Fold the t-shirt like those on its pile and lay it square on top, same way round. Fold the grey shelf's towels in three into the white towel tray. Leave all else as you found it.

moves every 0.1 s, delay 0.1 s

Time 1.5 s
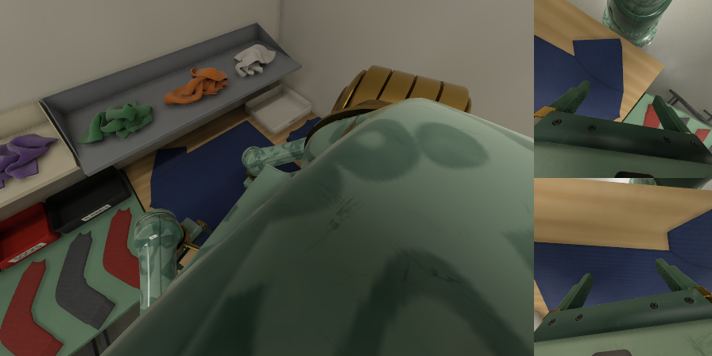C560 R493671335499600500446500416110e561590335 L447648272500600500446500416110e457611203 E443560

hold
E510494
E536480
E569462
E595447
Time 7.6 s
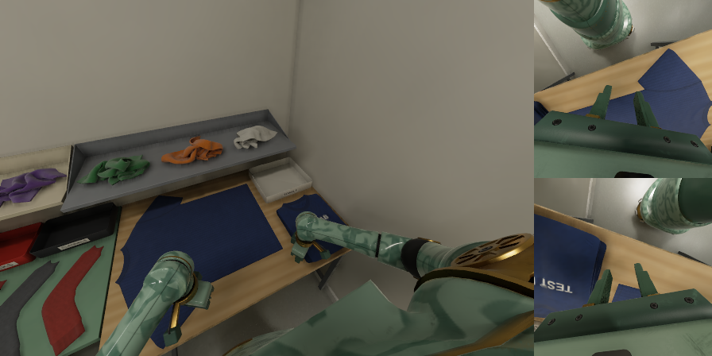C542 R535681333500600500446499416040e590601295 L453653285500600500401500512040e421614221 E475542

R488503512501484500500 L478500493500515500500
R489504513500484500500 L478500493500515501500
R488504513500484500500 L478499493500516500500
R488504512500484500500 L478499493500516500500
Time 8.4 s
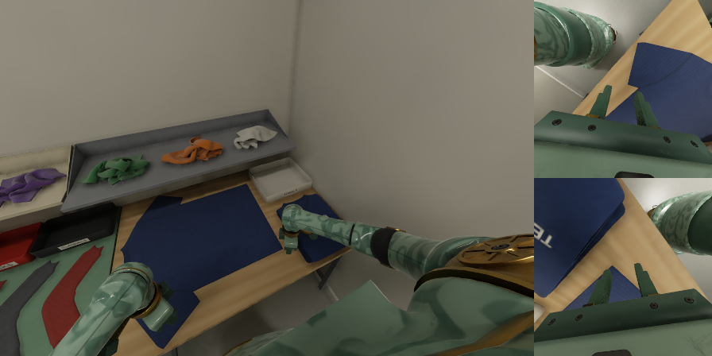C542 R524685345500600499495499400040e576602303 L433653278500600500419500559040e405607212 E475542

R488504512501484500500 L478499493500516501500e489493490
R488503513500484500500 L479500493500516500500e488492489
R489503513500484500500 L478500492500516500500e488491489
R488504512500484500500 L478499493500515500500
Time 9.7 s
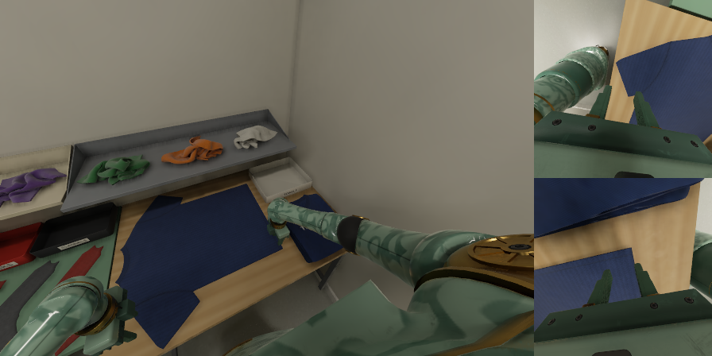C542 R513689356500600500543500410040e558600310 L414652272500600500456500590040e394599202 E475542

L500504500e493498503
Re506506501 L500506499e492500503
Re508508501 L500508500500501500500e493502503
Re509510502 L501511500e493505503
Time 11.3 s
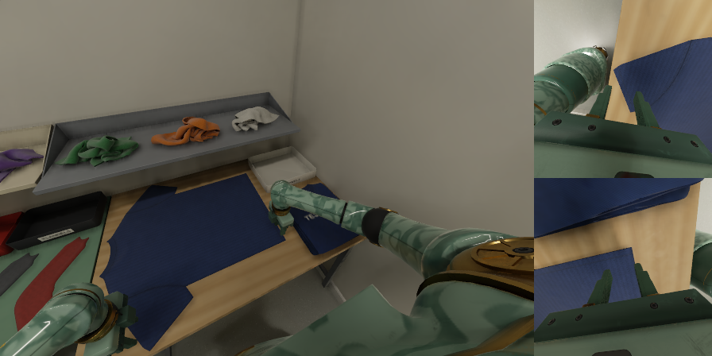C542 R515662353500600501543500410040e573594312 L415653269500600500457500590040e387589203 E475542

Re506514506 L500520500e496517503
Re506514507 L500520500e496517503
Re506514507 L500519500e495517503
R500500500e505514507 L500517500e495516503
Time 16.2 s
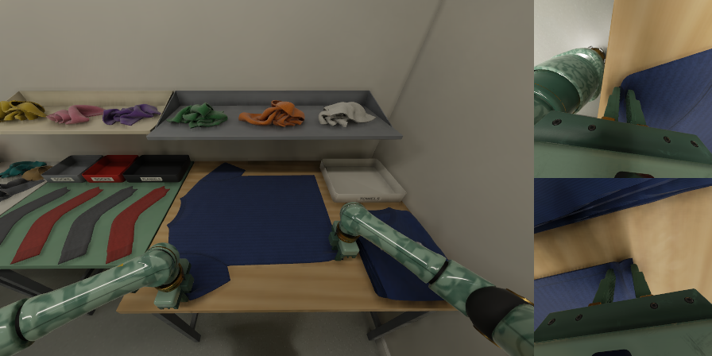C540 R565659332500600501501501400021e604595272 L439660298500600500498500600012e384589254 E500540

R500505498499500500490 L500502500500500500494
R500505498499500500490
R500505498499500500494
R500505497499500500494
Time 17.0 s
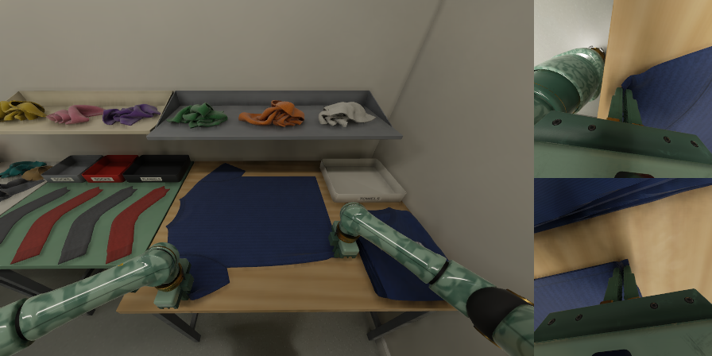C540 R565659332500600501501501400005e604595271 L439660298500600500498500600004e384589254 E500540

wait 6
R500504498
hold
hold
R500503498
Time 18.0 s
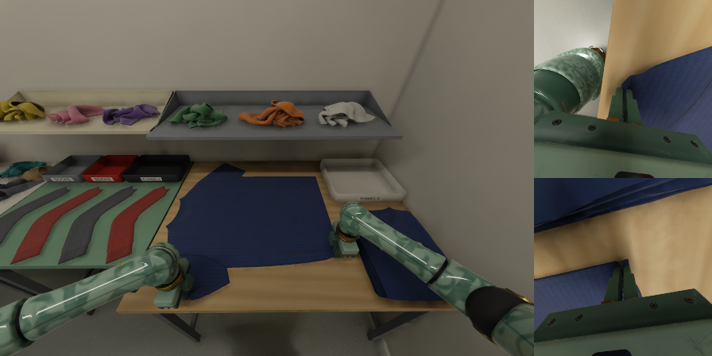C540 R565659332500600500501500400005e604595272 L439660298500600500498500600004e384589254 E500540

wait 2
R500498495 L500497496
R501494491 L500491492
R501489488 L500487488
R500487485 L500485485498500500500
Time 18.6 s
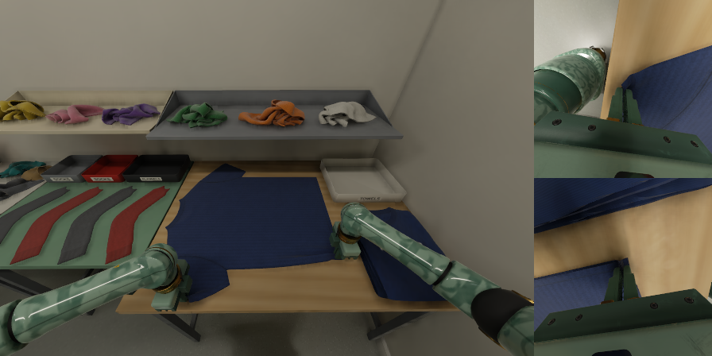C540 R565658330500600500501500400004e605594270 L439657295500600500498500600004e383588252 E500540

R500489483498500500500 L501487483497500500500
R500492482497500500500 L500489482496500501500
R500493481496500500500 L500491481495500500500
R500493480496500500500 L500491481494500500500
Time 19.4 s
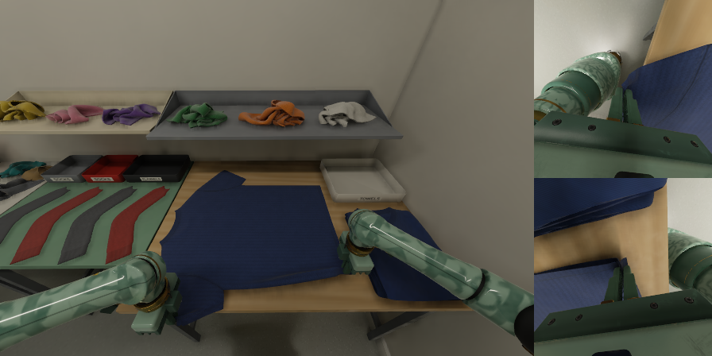C540 R565651314500600493501493400004e614590265 L439649280500599488498512599004e378582250 E500540

R500495476497500500500 L500494476495500500500
R500496474497500500500 L500494475494500500500
R501497473496499500500 L500495475494500500500
R501498473496500500500 L500496474495500500500
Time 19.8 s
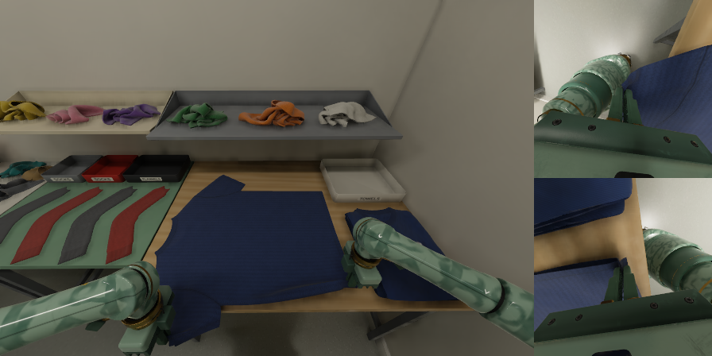C540 R565649303500599489501489401004e618589261 L439646270500598481498519598004e376580248 E500540

R500498472497500500500 L500497473495501500500
R500498471497500500500 L500498473495501500500
R500499476497500500500 L500499478496500500500
R500500483 L500499485497500500500
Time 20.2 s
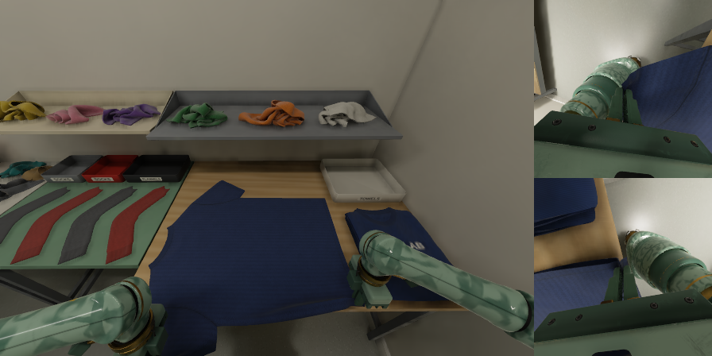C540 R566648291500599484501484401004e622587256 L439645258500597474499526597004e374578245 E500540

R500500492 L500499493498500500500
R500499497499500500500
L500500499
hold
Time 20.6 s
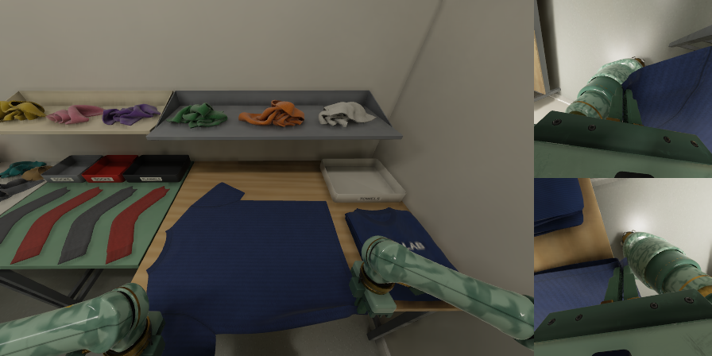C540 R566648288500598483501483402004e623586254 L439645256500596472499528596004e374577244 E500540

hold
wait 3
R501499502499500500500 L500492504499500500500
R501497504498500500500 L500484509
R500496506497500500500 L500477515498500500500
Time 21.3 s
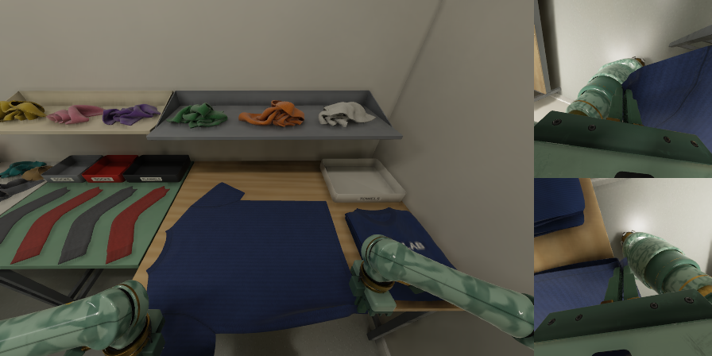C540 R566648289500598482501482402004e623586255 L439643257500596472499528596004e374577245 E500540

R500496506497500500500 L501474518497500500500
R501496506496500500500 L501474520496500500500
R501496507496500500500 L501475522497500500500
R501497508496500500500 L501478523497500500500
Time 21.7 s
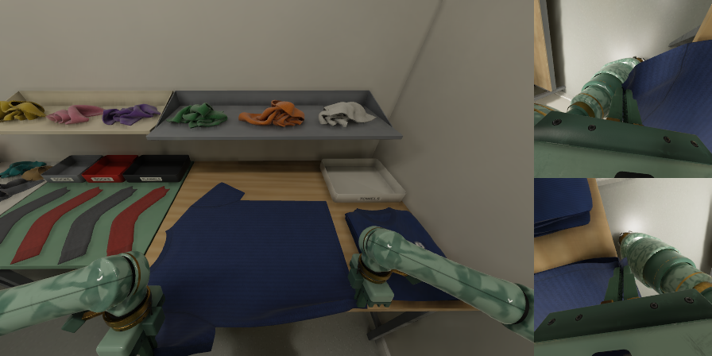C540 R566646291500597477501477403004e622585258 L439632265500595468498532595004e374574251 E500540

R501497507496500500500 L500481524
R501497507496500500500 L500482526499500500500
R501498507495500500500 L501483528
R501499508495500500500 L501484529
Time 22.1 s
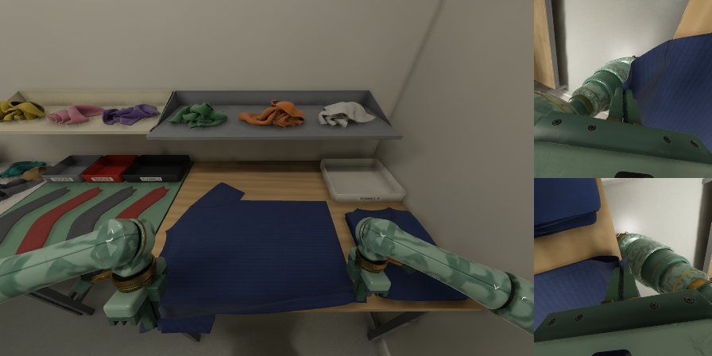C540 R566645294500596472501472404004e620585262 L439624274501594466499534594004e375571259 E500540

R501499508495500500500 L501485531
R501498508495500500500 L501486532e510498519
R500498508495500500500 L501488532
R500499508495500500500 L501491532
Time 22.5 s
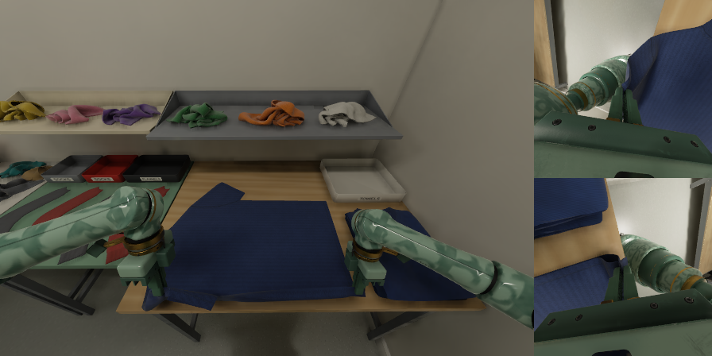C540 R567644298500593464501464407004e618585266 L440617289501594465499535594004e379569268 E500540

R501499508495500500500 L501493532
R501499508496500500500 L501497532
R501499508496500500500 L501500532
R500500508496500499500 L500504532501500500500
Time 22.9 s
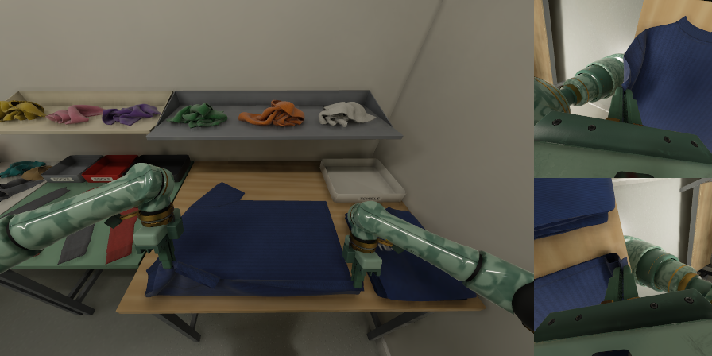C540 R567644301500591458501458409004e615584271 L440615302501594465498535594004e384568275 E500540

R500501509495500499500 L500508533502500500500
R500502509495500500500 L501511533e518512512
R501504508496500500500 L501513533502500500500
R501504508497500500500 L501515531
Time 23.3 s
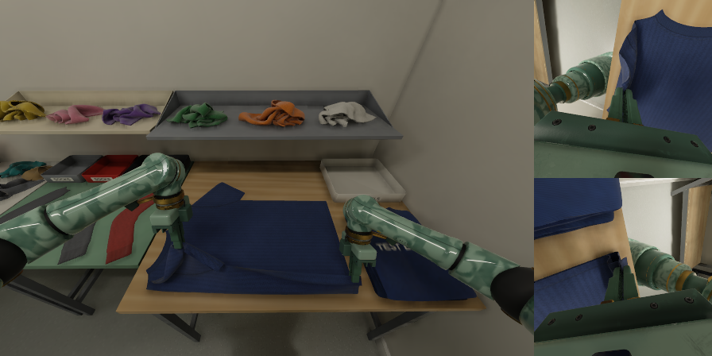C540 R567645305500587451501451413004e611584276 L440618316501594466499534594004e391570282 E500540

R501504508496500500500 L500516530502500501500
R500504507496500500500 L500517527503500501500
R500504507496500500500 L501518525503500500500
R500505507496500500500 L501521523
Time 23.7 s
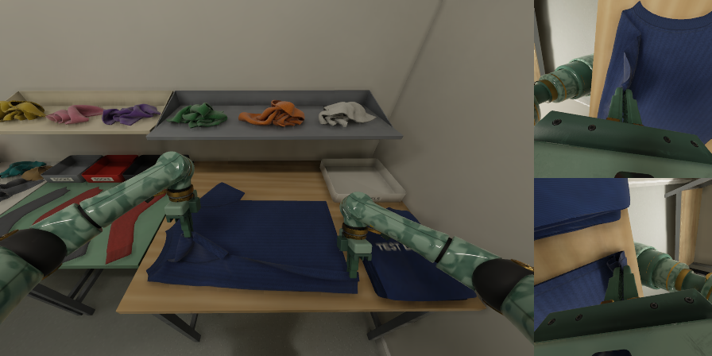C540 R567647309500584446501446416004e607585279 L440626330500595468499532595004e399575287 E500540

R501507507496500500500 L500525522502500500500
R501507506497500500500 L500528521503500500500
R500507506497500499500 L500530519
R500508505497500499500 L500531516503500501500
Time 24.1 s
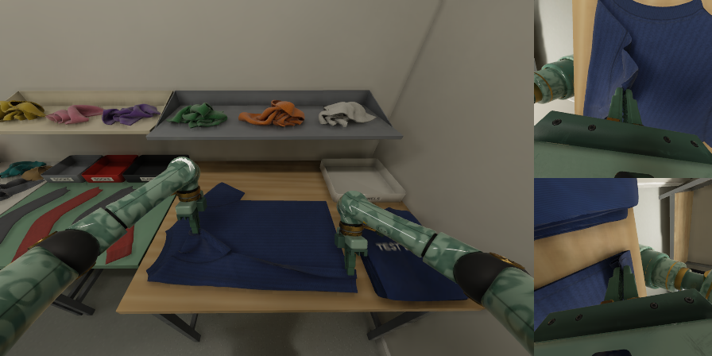C540 R567650312500581441501441419004e602586283 L441637340501595470499530595004e409580290 E500540

R500509505497500500500 L500531515
R501510504497499500500 L500532513503500500500
R500510504497500500500 L500531511
R499508502498500500500 L499525508
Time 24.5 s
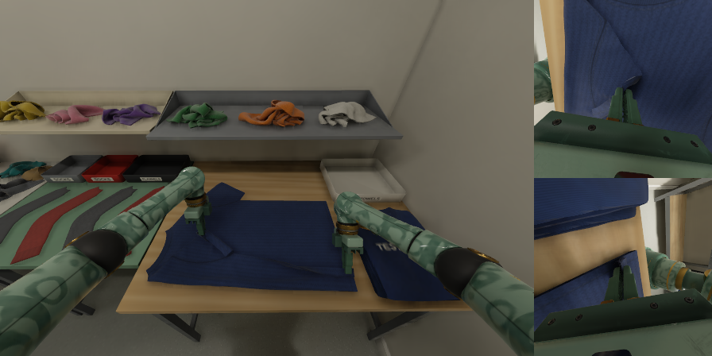C540 R567654314500578437501437422004e595587286 L440650346501596472499528596004e420584292 E500540

R500505501 L499517505502500501500
R501503500 L500509502
R500501499499500500500 L500503500501500500500
hold
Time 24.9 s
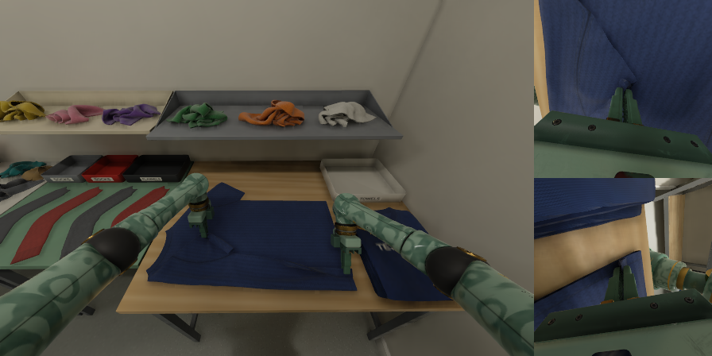C540 R567656315500577436501436423004e592588287 L441656348500596474499526596004e426584294 E500540

hold
hold
hold
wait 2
R500498499 L500493496
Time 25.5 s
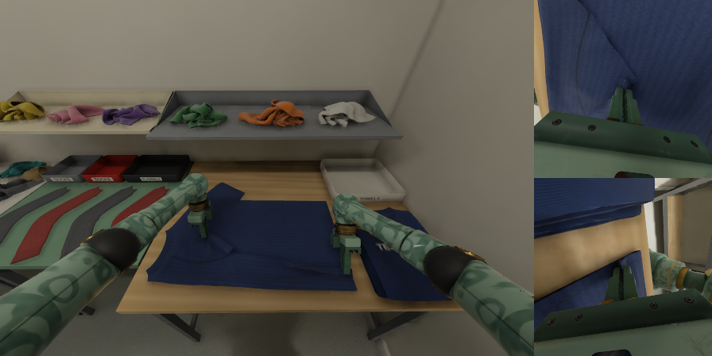C540 R567656315500576436501436424004e591588287 L440656348500596474499526596004e426584294 E500540

R500496498 L500485492499500500500
R500495496 L499478487
R500495495 L499476483498500500500
R500495494 L499477480
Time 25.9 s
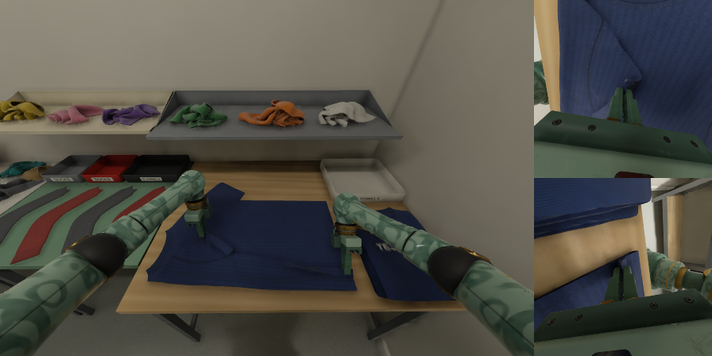C540 R567655314500577436501436423004e593588287 L440649344500596474499526596004e420585291 E500540

R500495494e507501495 L500480479497500500500
R500495493e507502494 L500483475
R500496492 L499486472496500499500
R500496491 L499488469495500499500
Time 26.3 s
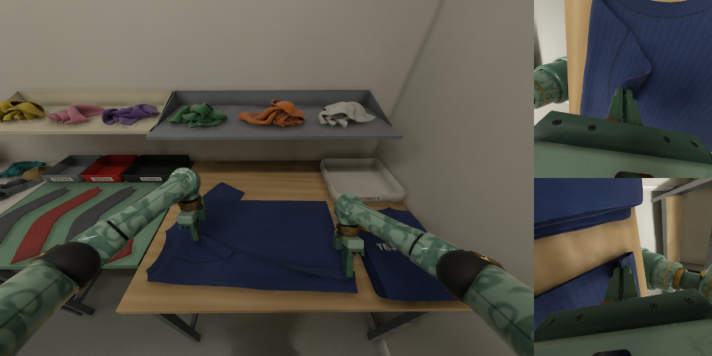C540 R567653311500577436501436423004e596588285 L440641334500596471499529596004e409585286 E500540

R500497491 L499491469495500500500
L500496480496500500500
R500501498 L500502495496500500500
R500503502 L500510511
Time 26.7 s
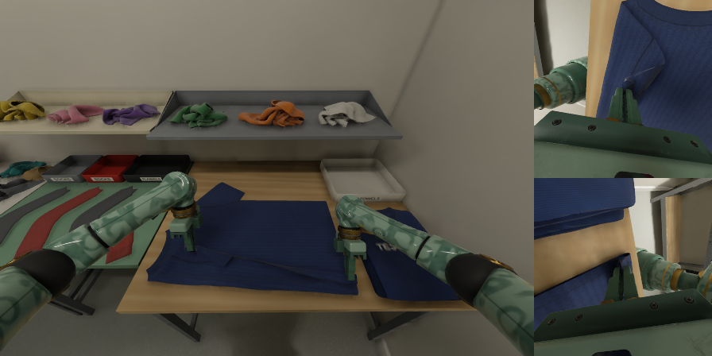C540 R567652309500577436501436423004e599588283 L440638325500594466499534594004e401584282 E500540

R500504505 L500517522498500500500e527508511
R500504506 L500520524498500500500
R500505506 L501522521498500500500
R500506505 L501523518499500500500
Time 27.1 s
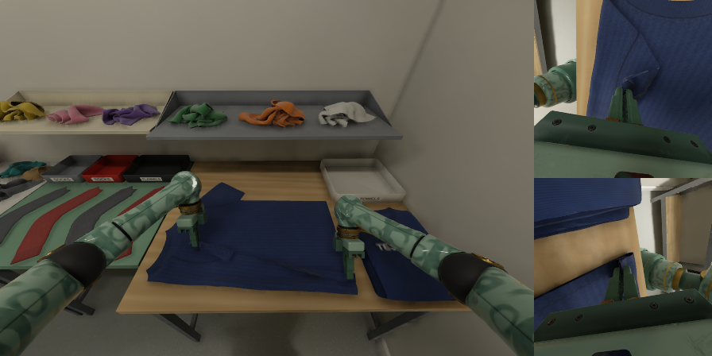C540 R567654311500576435501435424004e597588284 L440646333501592461499539592004e411586287 E500540

R500506504 L500524515499500500500
R500504502 L500520510
R500503501 L500514506500500501500
L500507503
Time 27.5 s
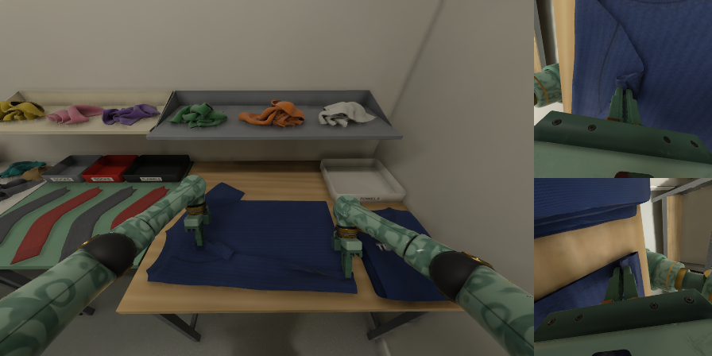C540 R567656312500576435501435424004e594589285 L440655338501591459499541591004e424586292 E500540

R500500500 L500502501500500500500
L500500500
hold
L500498499
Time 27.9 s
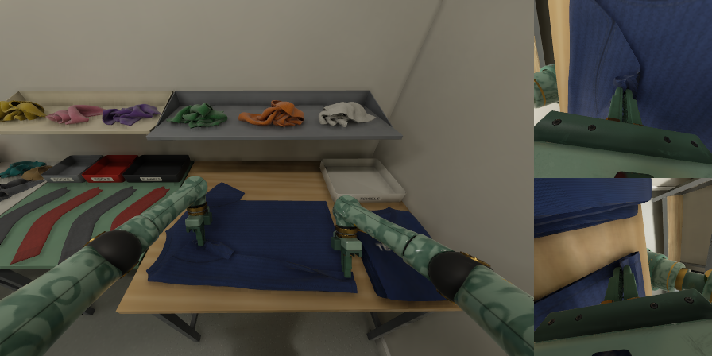C540 R567657313500576435501435424004e593590285 L440656339501591459499541591004e426585293 E500540

R500498498501500500500 L500491496
R500495496502500500500 L500482492
R500493495503500500500 L500473487501500500500
R500492494503500500500 L499467484
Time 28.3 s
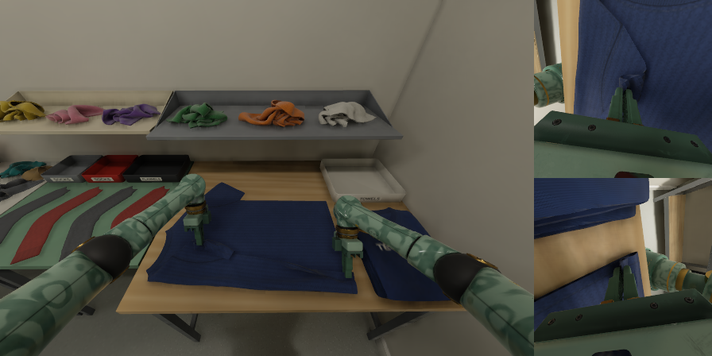C540 R567655312500578437501437422004e595589284 L440651337500592460498540592004e422586291 E500540

R500492494503500500500 L499467481500500500500
R500492493503500500500 L500468480500500500500
R500492493503500500500 L500470479500500499500
R500492492503500501500 L500471478500500499500
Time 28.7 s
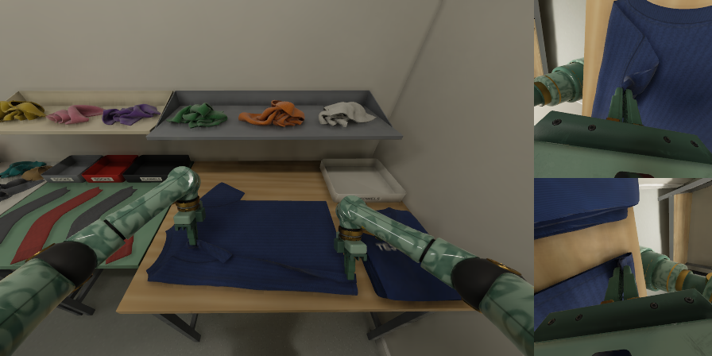C540 R567652309501581441501441419004e601588281 L440637329500593462498538593004e408584286 E500540

R500493492503500501500 L500472476500500500500
R500493492503500500500 L500472474500500500500
R500492491504500500500 L500472471
R500491491504500500500 L500472470500500500500e475477491
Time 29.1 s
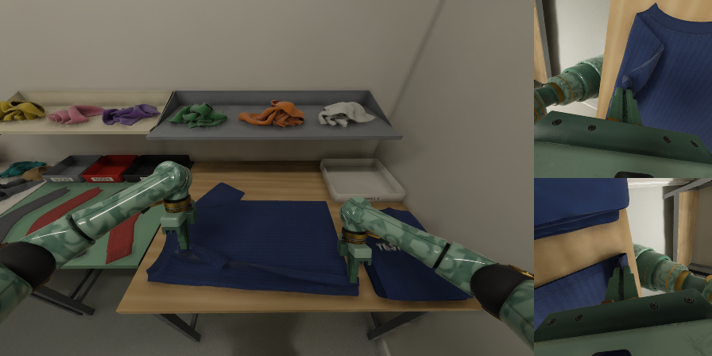C540 R567649306500584446501446416004e606587278 L440626319500593464499536593004e396578283 E500540

R500492490504500500500 L500475468
R500494490504501500500 L500478467500499500500
R500496490504500500500 L500485467500499499500
R499497490504500500500 L500491467500500499500
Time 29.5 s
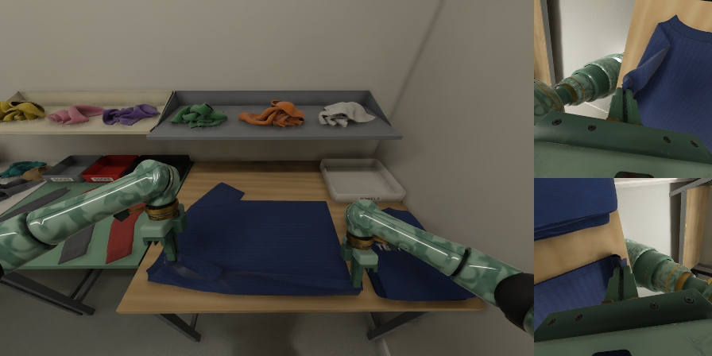C540 R567646302500587451501451413004e612586274 L440616305500594465498534594004e387569278 E500540

R500499490504500500500 L500497467501500500500
R500500490504500500500 L500502467
R500502489505500500500 L500506467500500500500
R500502488505500500500 L500509466500500500500
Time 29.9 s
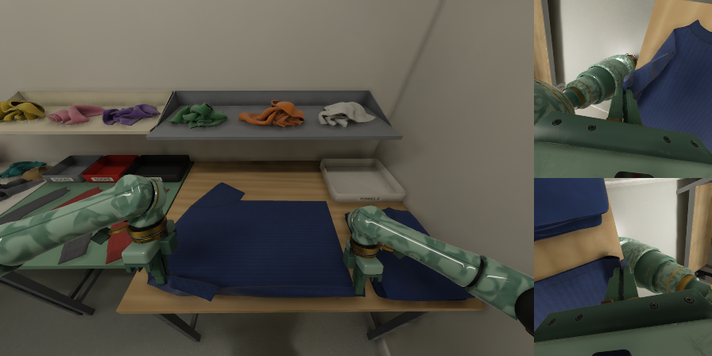C540 R567646297500590457501457410004e615585269 L440616291500594467498533594004e380568271 E500540

R500503488505500500500 L499514465501500500500e490509477
R500504488505500500500 L499517466
R500504490504500500500e505505486 L500516473501500500500
R500503493503500501500 L500512481
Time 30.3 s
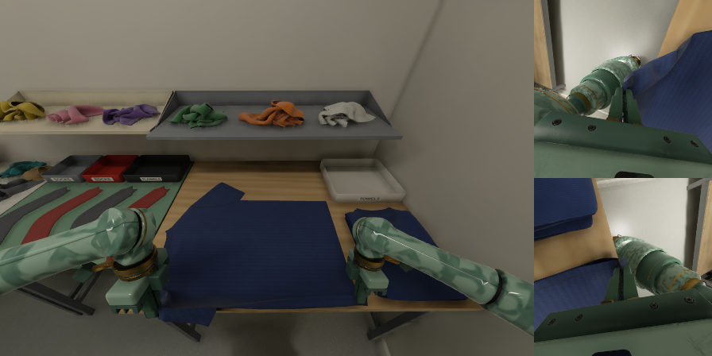C540 R567648292500593464501464407004e619586264 L440622277500595468498532595004e376570262 E500540

L500506490
R500500499 L500502497
hold
hold
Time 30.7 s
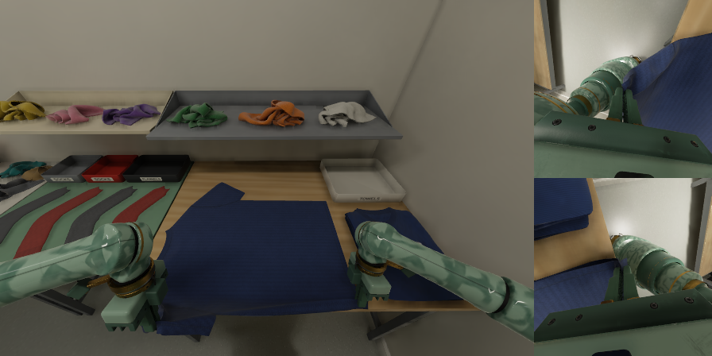C540 R567648291499594465501465406004e620587261 L440624273500595469498531595004e375572258 E500540

hold
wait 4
R500499503499500499500 L500497508
R500499506497500499500 L500494517499500500500
R500499509495500500500 L500493524498500499500
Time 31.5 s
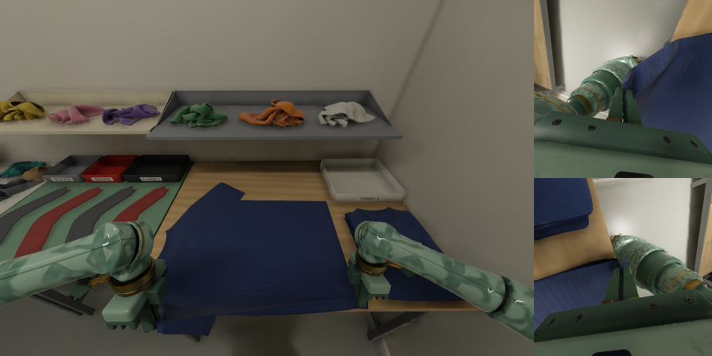C540 R567648291500594465501465406004e619587262 L440624274500595469498531595004e376572259 E500540

R500499511494500500500 L500494529497500499500
R500499511493500500500 L500495531497500500500
R500499511493500500500 L500497530497500501500
R500499510494500500500 L500498529498500500500
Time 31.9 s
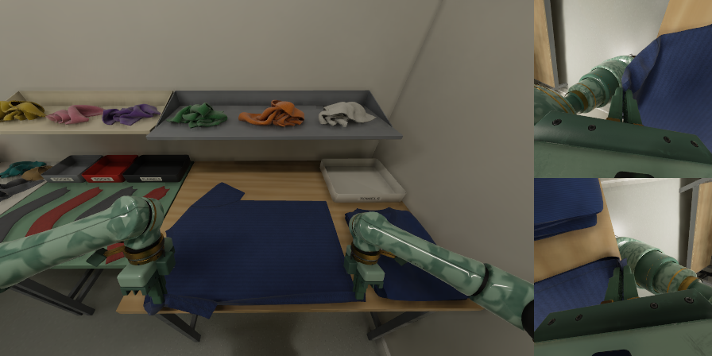C540 R567648295500591458501458409004e616587267 L440621285501594465499535594004e379571266 E500540

R500499509494500500500 L500500529498500500500
R500500509493500500500 L500505529
R500502509493500500500 L500510528499500500500e515510513
R501504509494500500500 L500514528499500500500
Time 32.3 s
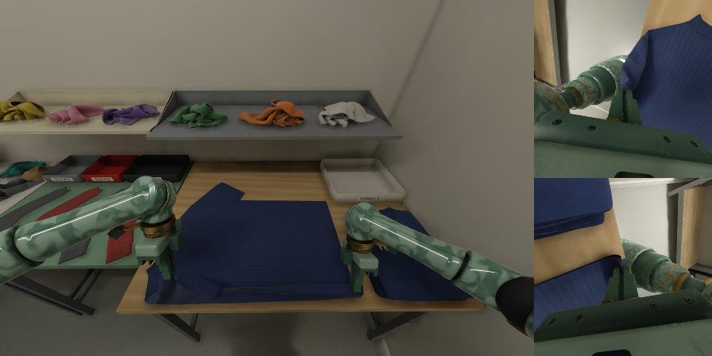C540 R567647300500586449501449414004e611586273 L440621298500592461498539592004e384571274 E500540

R501505508494500500500 L500518527499500500500
R500505507494500500500 L501519526
R500505507494500499500 L501519525500500500500
R500505507495500499500 L500519525
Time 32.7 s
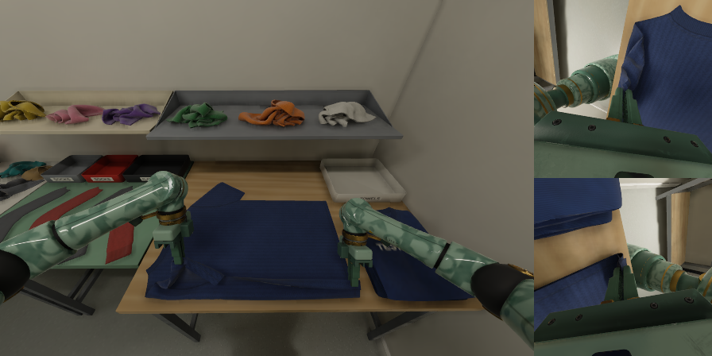C540 R567650304500580439501439420004e606587279 L440629311501591459499541591004e392576279 E500540

R500505507496500500500 L500519525
R500505507496500500500 L500520524
R500505506496499500500 L500521524
R500504506496499500500 L500521525e528513509
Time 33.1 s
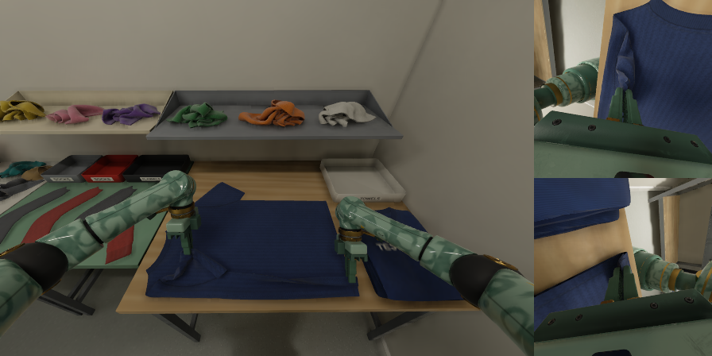C540 R567652307500575434501434425004e600587283 L440637322501591459499541591004e401581284 E500540

R500504507496500500500 L500520525502500500500
R500505507497500500500 L501520525503500500500
R500505506497500499500 L501521525504500501500
R500505507497500499500 L501521526505500501500
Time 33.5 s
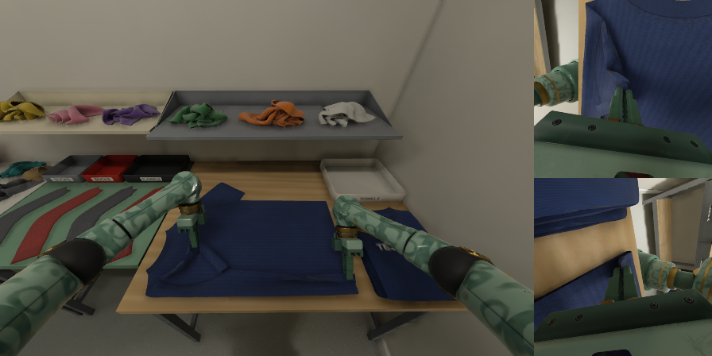C540 R567654310500571429501429429004e592588287 L440646333501591459499541591004e413585288 E500540

R500505506497500500500 L500519526505500500500
R500503504497500500500 L500515521504500500500
R500502502 L500511514
L500506507502500501500
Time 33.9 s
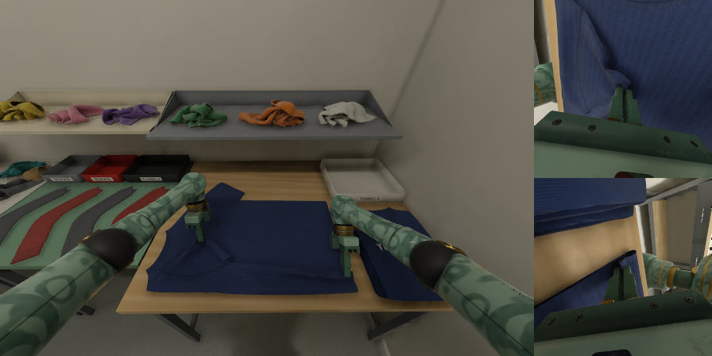C540 R567656312500568426501426432004e585588290 L440653342501593463499537593004e425584294 E500540

hold
R500499500
hold
hold
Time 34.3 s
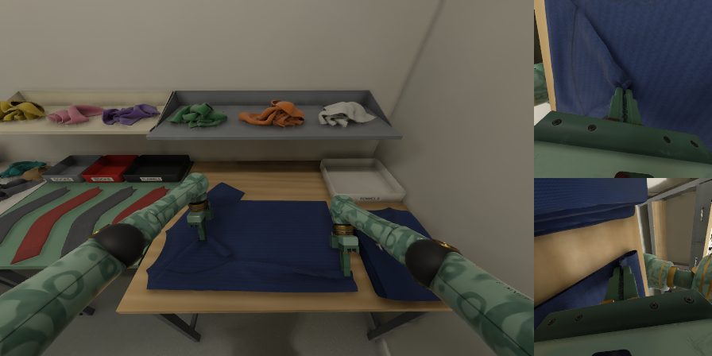C540 R567657313501567426501426433004e583588291 L440656345500594465498535594004e428582296 E500540

hold
hold
hold
R500500499499500500500
hold
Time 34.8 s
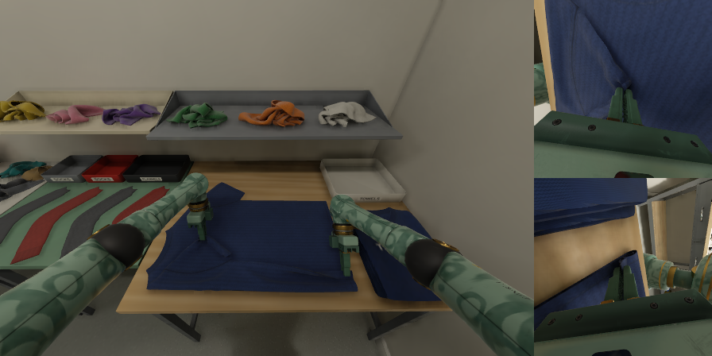C540 R567657313500567426501426433004e583588291 L440656345500594465498535594004e428583295 E500540

hold
R500499500
R500498501501500500526 L500499500501500500526
R500497502504500500500 L499498503502500500500
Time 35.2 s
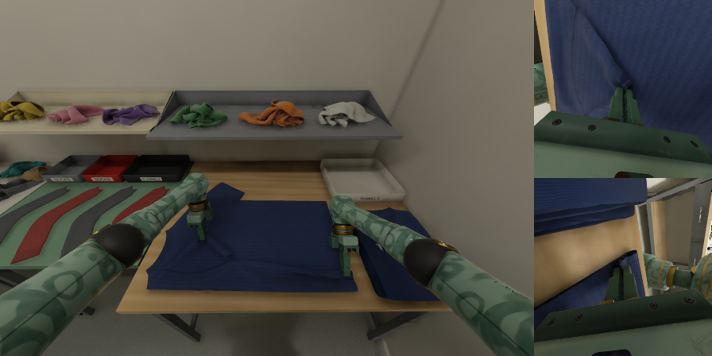C540 R567657313500567425501425433004e583588291 L440656345500594465498535594004e428583295 E500540

R500496504507500500500 L499498506503500500500
R501500506510500500500 L501499509506500500500
R501500509512500500500 L502499510508500500500
R500500509514500500500 L499498509509500500500
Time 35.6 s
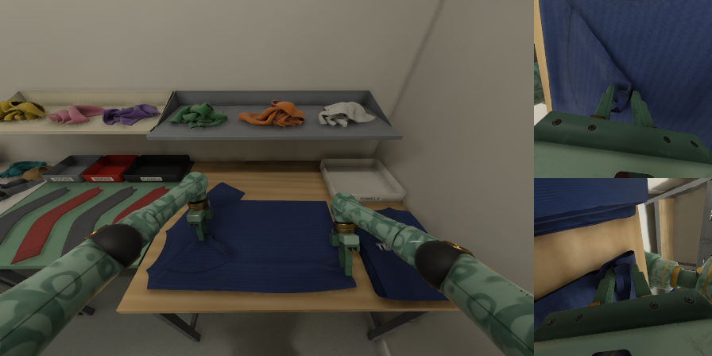C540 R567655315501573432501432427030e589587289 L440655347500596470498530596030e427583295 E500540

R499500509515500501500 L499498510510500500500
R500499510514500501500 L500498510509500500500
R500498510512500500500 L501497510508500500500
R500497510510500500500 L500496511508500500500
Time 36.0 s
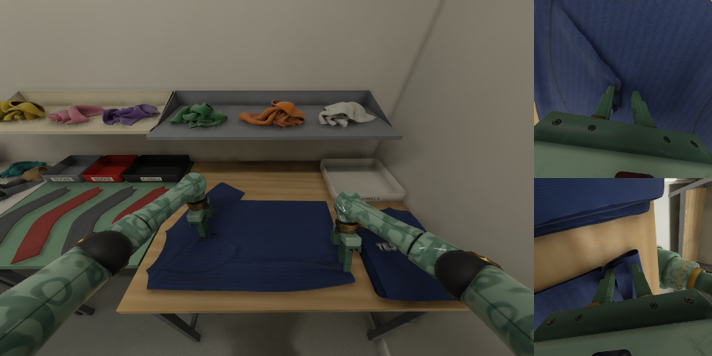C540 R567655319500586449501449414030e596588284 L440655351500599483498517599030e422585292 E500540

R500496510510500500500 L499496510508500500500
R500495511510500500500e507503492 L500494510507500500500
R500496509509500500500 L500494509506500500500
R500497507507500500500 L500495508505500500500
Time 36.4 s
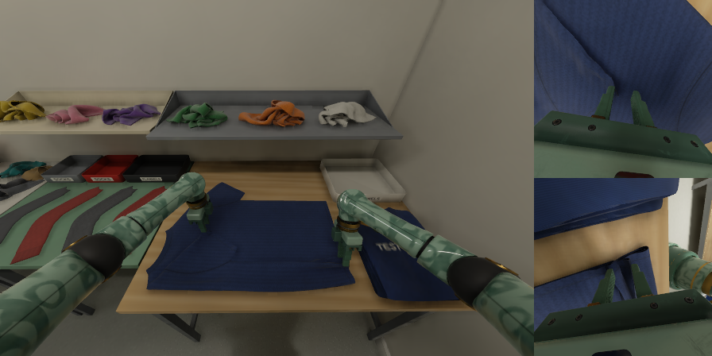C540 R567653324500593462501462407030e600589282 L440653356500600494498506600030e419585291 E500540

R500497505505500500500 L500497505503500500500
L500499502502500500500
hold
L500500499
